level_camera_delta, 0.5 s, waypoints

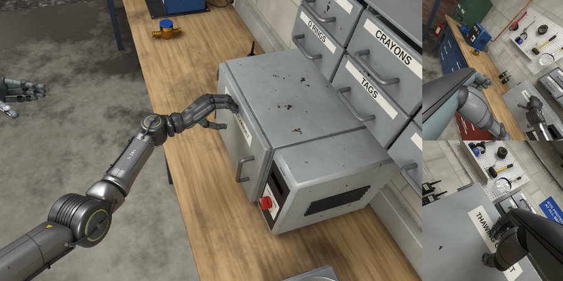R 76 744 697, 84 54 10, 41 -73 54, 45, tips 18 23 148, 25 86 149, 5 84 148, -15 88 144, -33 92 130. L -525 664 671, 95 24 -20, -17 -13 -98, 114, tips 18 13 147, 25 -124 148, 5 -124 149, -15 -125 145, -33 -123 122. Camera 1867, 3 78 62, 100 -3 0

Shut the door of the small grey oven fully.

R500514491489500499509t500501500i501506501m499511503r499503501l500500500 L502500500500500500500
